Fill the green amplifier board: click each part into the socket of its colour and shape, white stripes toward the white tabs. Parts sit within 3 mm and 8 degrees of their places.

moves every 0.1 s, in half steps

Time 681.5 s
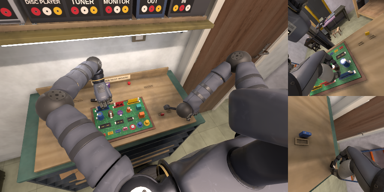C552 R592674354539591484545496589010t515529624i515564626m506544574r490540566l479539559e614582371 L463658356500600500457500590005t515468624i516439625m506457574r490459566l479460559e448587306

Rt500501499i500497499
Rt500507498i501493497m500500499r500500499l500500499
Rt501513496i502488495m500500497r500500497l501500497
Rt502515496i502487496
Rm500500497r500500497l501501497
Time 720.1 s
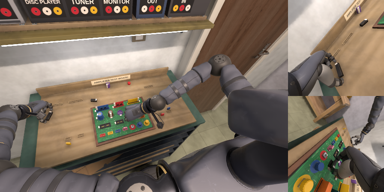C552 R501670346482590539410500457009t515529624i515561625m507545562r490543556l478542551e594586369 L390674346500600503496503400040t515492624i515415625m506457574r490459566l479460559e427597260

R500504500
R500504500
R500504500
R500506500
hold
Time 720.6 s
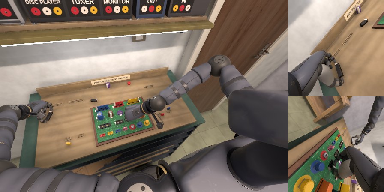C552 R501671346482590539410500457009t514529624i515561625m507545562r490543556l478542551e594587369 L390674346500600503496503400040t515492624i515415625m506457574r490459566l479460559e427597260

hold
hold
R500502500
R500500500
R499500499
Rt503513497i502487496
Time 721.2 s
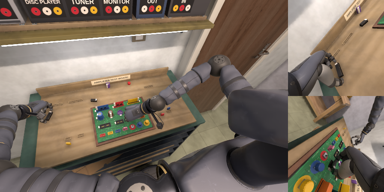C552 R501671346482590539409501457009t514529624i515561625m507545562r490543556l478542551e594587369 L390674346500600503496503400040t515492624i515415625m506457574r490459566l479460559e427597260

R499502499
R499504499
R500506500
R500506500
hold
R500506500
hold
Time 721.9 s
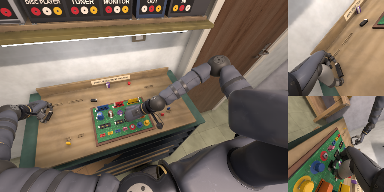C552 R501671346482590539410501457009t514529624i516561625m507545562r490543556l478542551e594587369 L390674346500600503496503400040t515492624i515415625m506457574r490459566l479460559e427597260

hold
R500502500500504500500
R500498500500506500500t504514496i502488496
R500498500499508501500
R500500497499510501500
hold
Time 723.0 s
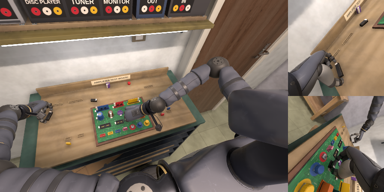C552 R501670345485590540407500464009t516529624i515561625m507545562r490543556l478542551e594590369 L390674346500600503496503400040t515492624i515415625m506457574r490459566l479460559e427597260

hold
R501504501
hold
R501506501
hold
R501508501
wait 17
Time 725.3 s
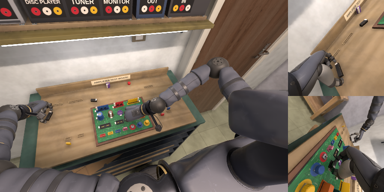C552 R501671345485590540407500464008t515530624i515561625m507545562r490543556l478542551e594590369 L390674346500600503496503400040t515492624i515415625m506457574r490459566l479460559e427597260

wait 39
R501502501
R501500501t505513496i502488496
R501498501
hold
R500502500t502513496
R500504500
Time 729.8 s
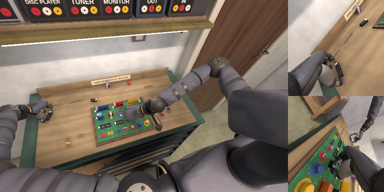C552 R501670346485590540407500464008t518530624i515562625m507545562r490543556l478542551e594590369 L390674346500600503496503400040t515492624i515415625m506457574r490459566l479460559e427597260

hold
R501506501
hold
Rt501513497i502487496
hold
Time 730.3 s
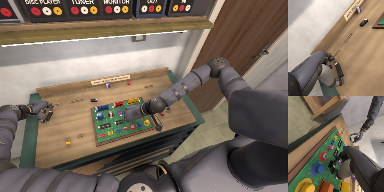C552 R501670345485590540407500464008t517531624i515562625m507545562r490543556l478542551e594590369 L390674346500600503496503400040t515492624i515415625m506457574r490459566l479460559e427597260

hold
hold
hold
hold
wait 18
Rt501513496
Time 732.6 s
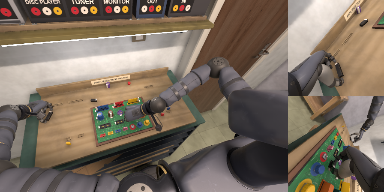C552 R501670346485590540407500464008t516530624i515562625m507545562r490543556l478542551e594590369 L390674346500600503496503400040t515492624i515415625m506457574r490459566l479460559e427597260

hold
hold
hold
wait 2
R500504503
hold
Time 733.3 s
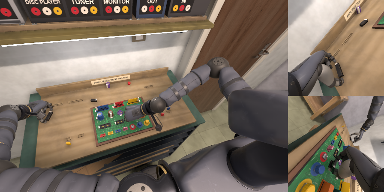C552 R501671346485590540407500464008t515531624i515562625m507545562r490543556l478542551e594590369 L390674346500600503496503400040t515492624i515415625m506457574r490459566l479460559e427597260

hold
R501506501
hold
R501508501
hold
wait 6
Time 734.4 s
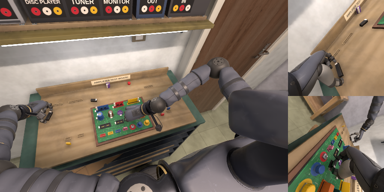C552 R501671346485590540407500464008t515531624i515562625m507545562r490543556l478542551e594590369 L390674346500600503496503400040t515492624i515415625m506457574r490459566l479460559e427597260

hold
hold
R500506503
hold
hold
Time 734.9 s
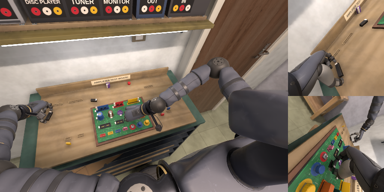C552 R501671346485590540407500464008t514531624i515563625m507545562r490543556l478542551e594590369 L390674346500600503496503400040t515492624i515415625m506457574r490459566l479460559e427597260

hold
Rt503512497i502486496
hold
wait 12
Rt504512497i502485495
hold
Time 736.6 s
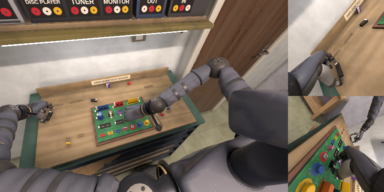C552 R501671346485590540407500464008t515531624i515563626m507545562r490543556l478542551e594590369 L390674346500600503496503400040t515492624i515415625m506457574r490459566l479460559e427597260

hold
hold
hold
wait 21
Rt505512497
hold
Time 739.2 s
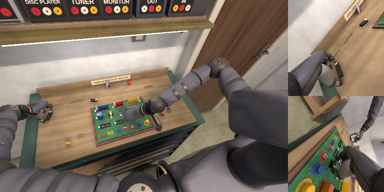C552 R501671346485590540407500464008t515531624i515562625m507545562r490543556l478542551e594590369 L390674346500600503496503400040t515492624i515415625m506457574r490459566l479460559e427597260

hold
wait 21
Rt503508498i501491497
Rt501502500i500498500
Rt500499500i500501500
Rt500497500i500502500
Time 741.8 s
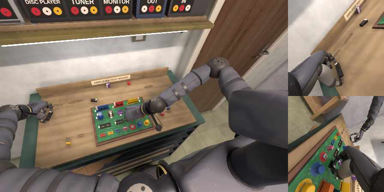C552 R501671346485590540407500464009t514530624i515564626m507545562r490543556l478542551e594590369 L390674346500600503496503400040t515492624i515415625m506457574r490459566l479460559e427597260

Rt501496500i500502499
hold
Rt501496501i500501500
Rt502496501
hold
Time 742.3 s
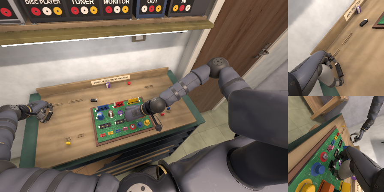C552 R501671346485590540407500464013t514528623i515566625m507545562r490543556l478542551e594590369 L390674346500600503496503400040t515492624i515415625m506457574r490459566l479460559e427597260

R501504501
R503498503t503496501
R503486503
R499476501496500498500t501500500i500501500m500499503r500499502l500499501
R492480500483502494500t499502500m500499506r500497503l501497503
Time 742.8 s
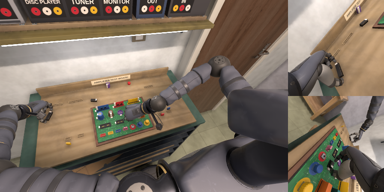C552 R501668346486592537407500464016t516525624i515567626m507544564r490542557l478541551e594585368 L390674346500600503496503400040t515492624i515415625m506457574r490459566l479460559e427597260

R487492498472502488500r500498506l500499504e482466492
R483498499466502487500t499501500m500498505r500499504l500499503e478474491
R482498501465502489500m500498504l501499506e485496495
R482498501465502489500m500499504r500500502e493526501
R486498499468502489500r500500502e498542504
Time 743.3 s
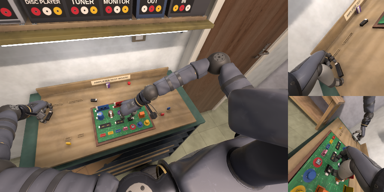C552 R497667345497599511406500466013t515527624i515568626m507542571r490540562l479539558e591584367 L390674346500600503496503400040t515492624i515415625m506457574r490459566l479460559e427597260

R493498498478500494500r500500502e500532503
R497498497489500497500m499501502r500500502
R500498497496500498500r500500502
Rr500500502
Rm500501501
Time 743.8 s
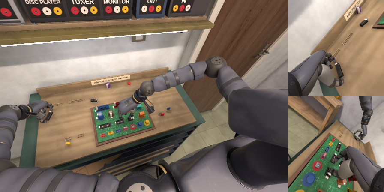C552 R496667344500600500406500466014t515527624i515568626m506543574r490540566l479539559e591589368 L390674346500600503496503400040t515492624i515415625m506457574r490459566l479460559e427597260

hold
hold
R500506500 Lt500497500i500502500
R500512500 L500502500t500494500i500505500
R500522500 Li500505500
R500530500 Lt500496500i500505500
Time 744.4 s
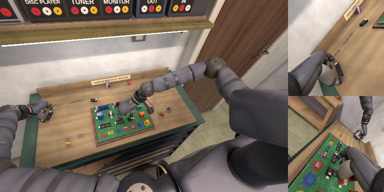C552 R496668344500600500406500467015t516526624i515568626m506544574r490540566l479539559e590590368 L390674346500600503496503400033t515486624i515420625m506457574r490459566l479460559e427597260

R503538500 Lt500497500i500505500
R503544500 Lt500497500i500505500
R501546501t499500501 Lt501497500i501503500m500500499
R501542501 Lt501491499i501508499m500500497r500500498l500500498
R501522501t499500502 Lt501486498i501513498r500500497
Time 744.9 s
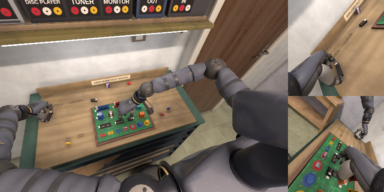C552 R496669344501600501406501467014t515526623i515568626m506544574r490540566l479539559e589591367 L391674346500600503496503400031t515485624i515423625m506457573r490459564l479460558e427597261

R501500501 L496504504t501486498i501513498m500500497l501500497
R501486501 Lt501484498i502515498m500500497r500500497
R501478501 Lm500500497r500500497l501500498
R501482499 Lm500500497l500500498
R501492499 Lm500500497r500500497l500500498
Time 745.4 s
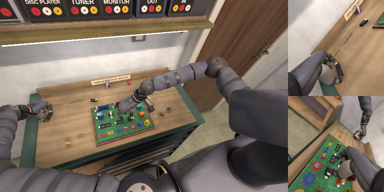C552 R496665344500600500406500466015t515526625i515568626m506544574r490540566l479539559e591589368 L390674346500600503496503400029t515484624i516423625m507457568r491459560l479460555e427597260

Rt501500499
Lm500500497r499499497l500499498
hold
hold
R500482508501500501500t500498500i500502500e506482500 L503478500m500499498r500499499l500499498
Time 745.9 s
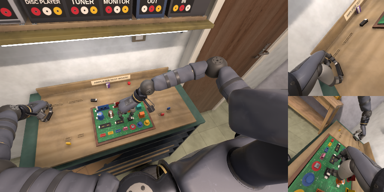C552 R496665344500600500406500466015t515526624i515568626m506544574r490540566l479539559e591589368 L390674346500600503496503400030t515484624i516423625m507457564r490459557l478459552e427597260

R499464523504502502500 L507456499499496501500
R501456548508504503500i500501500 L523452495499482501500
R502462572513506505500 L541460492499470499500t501485498m500499499r500499499
R502474591515506505500 L551472491500466500500e499482446
R501488598517506503500 L553486492500464500500e500500450
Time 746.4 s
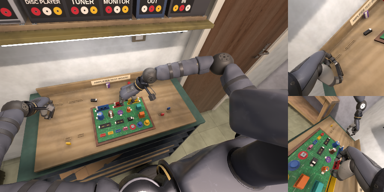C552 R496656362497599510405500470017t515524624i515569626m506544574r490540566l479539559e596585369 L399664345499600502517502402030t515484624i516423625m507455562r490457556l478458551e426590250

R499496599517506503500e507502502 L551494493500462500500e501506463
R499498599518508505500 L551496493500462500500
R499500599518508505500 L553498492501462499500
R501502598518508505500 L553500492501462499500
R499504599518506505500e494520500 L551500493500462500500
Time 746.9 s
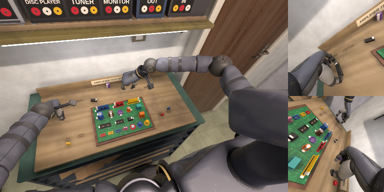C552 R496655390494596527403500477017t515524624i515569626m506544574r490540566l479539559e597588369 L414663343499600502550503413030t515484624i516423625m507455562r490457556l478458551e426591243

R498508598518506505500e490520498 L550500492499460499500
R498516595517508503500e483526497 L550500492500462500500
R499526591517508503500 L551500493500462500500
R500538574514504503500 L551500493500462500500
R499546552510504502500 L551500493500462500500
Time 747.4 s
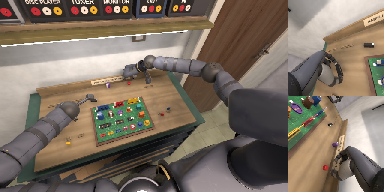C552 R495662414493591540402500482017t515524624i515569626m506544574r490540566l479539559e592597368 L427663340498600502577503437030t515484624i516423625m507455562r490457556l478458551e426590248

R498542527 L553502492499462499500
R498532510504500502500 L553500492499462499500
R499518501 L553500492499464499500
R501510499 L553500492500464500500
L553500492500462500500e510492564
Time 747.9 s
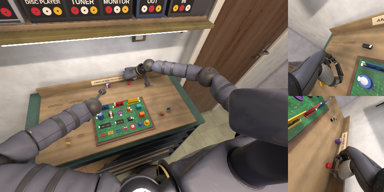C552 R495668416492590542401500483017t515524624i515569626m506544574r490540566l479539559e589603367 L442663338498600501594503467030t515484624i516423625m507455562r490457556l478458551e427590262

L553500492499462499500
L551500493499462499500
L553500492500464500500e519494564
Re494492500 L553500492500464500500e523490563
L553500492497462500500
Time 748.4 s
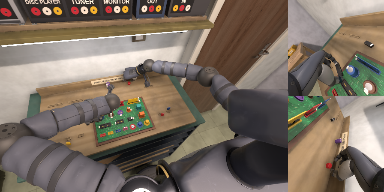C552 R495668416493590542402500483017t515524624i515569626m506544574r490540566l479539559e589603367 L456663336497600500600503502030t515484624i516423625m507455562r490457556l478458551e431588279

L553504492497462500500
L550506492500464500500
L543508493500468500500
L536512494500474500500
L526518495500482500500
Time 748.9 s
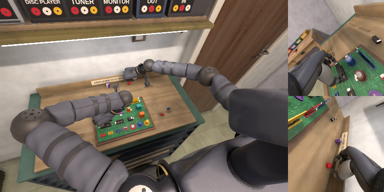C552 R495668416492590542401500483017t515524624i515569626m506544574r490540566l479539559e589602367 L468666334497600499595503531030t515484624i516423625m507455562r490457556l478458551e437592292

L514522498500490497500
L504516499
L500508500
L500504500500500500500
hold
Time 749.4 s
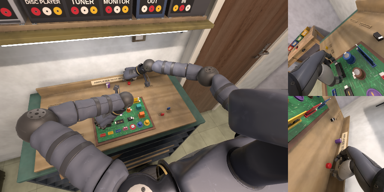C552 R495668416492590542401500483017t515524624i515569626m506544574r490540566l479539559e589602367 L469669334498600499594502534030t515484624i516423625m507455562r490457556l478458551e438594294

hold
hold
R500516503 L500504497504500502500
R501530507 L503508494508498503500
R501530504 L502510496507498502500
R500520503 L500508497
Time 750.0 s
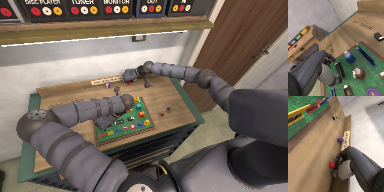C552 R495673417493591542401500483017t515524624i515569626m506544574r490540566l479539559e588606366 L469670334497600503594502535030t515484624i516423625m507455562r490457556l478458551e438595294

R500510500 L500506500
hold
L500506500
L500504500
hold
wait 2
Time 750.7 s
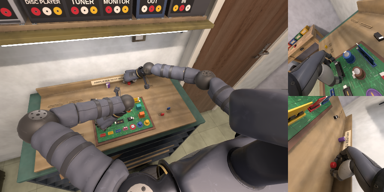C552 R495675417492590542401500483017t515524624i515569626m506544574r490540566l479539559e588607366 L469671334496600503594502535030t515484624i516423625m507455562r490457556l478458551e438596294

Rt500505500i500494500 Lt501492499i500508499
R499502501 Lt500499500i500501500
Rt500505500i500494500 Lt500502500i500498500
Rt500504500i501494500 Lt500503500i500497500
Rt500504500i501493500 L500502500t500503500i500496500
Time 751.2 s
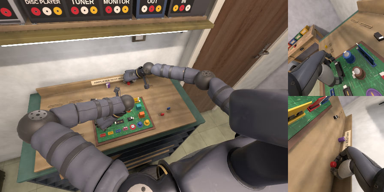C552 R495674417492590542401499483008t515530624i515563626m506544574r490540566l479539559e587607366 L469671334496600503594502535034t515487624i516421625m507455562r490457556l478458551e438596294

Rt500504500i501492499 Lt500503500
Rt499500500i501494499 Li500497500
Rt500504499i501492498m500500499 L500498500i500497500
Rt501509497i502488496m500500497r500500497l500501498 L500486500i500497500
Rt501512496i502486495l501500497 L497474500i500499500m500501503r500501502l500501501e495480494
